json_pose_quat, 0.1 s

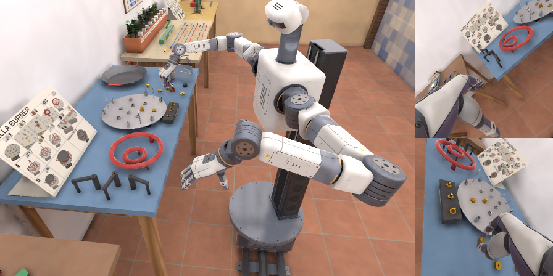R 519 -476 84, 0 0 -100, 84 54 0, 3, tips 15 36 124, 15 61 125, 6 45 63, -10 42 57, -22 42 51. L 421 410 222, 0 0 -100, -94 34 0, 96, tips 15 12 123, 21 -106 124, 4 -106 125, -13 -107 122, -28 -104 102. Base. Camera 489 931 819, -11 -77 -63, -99 14 -1
{"right": {"position": [0.519, -0.476, 0.084], "rotation": [0.001, -0.481, -0.876, 0.000], "gripper": 0.003, "thumb": [0.015, 0.036, 0.124], "index": [0.015, 0.061, 0.125], "middle": [0.006, 0.045, 0.063], "ring": [-0.010, 0.042, 0.057], "little": [-0.022, 0.042, 0.051]}, "left": {"position": [0.421, 0.410, 0.222], "rotation": [0.000, -0.574, 0.819, 0.000], "gripper": 0.096, "thumb": [0.015, 0.012, 0.123], "index": [0.021, -0.106, 0.124], "middle": [0.004, -0.106, 0.125], "ring": [-0.013, -0.107, 0.122], "little": [-0.028, -0.104, 0.102]}, "base": [0.000, 0.000, 0.000]}

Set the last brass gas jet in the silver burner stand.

{"right": {"position": [0.530, -0.456, 0.091], "rotation": [0.001, -0.407, -0.914, 0.000], "gripper": 0.000, "thumb": [0.016, 0.049, 0.120], "index": [0.017, 0.048, 0.121], "ring": [-0.010, 0.042, 0.056], "little": [-0.021, 0.041, 0.051]}, "left": {"position": [0.420, 0.410, 0.223]}}
